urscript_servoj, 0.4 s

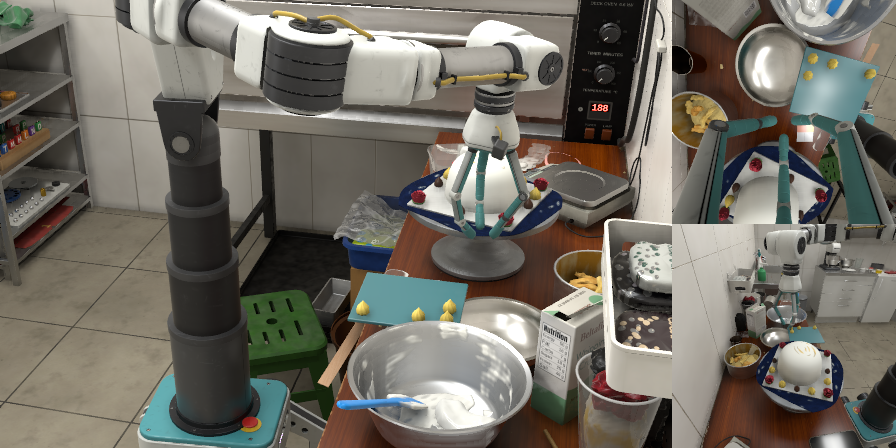R joints 86 49 -95 91 -92 83 65, 534 -209 977, -2 0 -100, -92 39 2, 26, tips 0 -19 199, 17 10 200, -17 9 199. Torso joints 452. Base. Camera 475 -1476 1628, -12 88 -46, 99 13 -1
servoj([1.5029, 0.8485, -1.6512, 1.5857, -1.6122, 1.4466, 1.1391])
rq_move(217)
set_thumb([0.000, -0.019, 0.199])
set_index([0.017, 0.010, 0.200])
set_middle([-0.017, 0.009, 0.199])
set_torso([0.452])
set_base([0.000, 0.000, 0.0000])

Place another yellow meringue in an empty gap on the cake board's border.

servoj([1.4301, 1.0512, -1.6749, 1.6966, -1.6829, 1.3557, 1.2062])
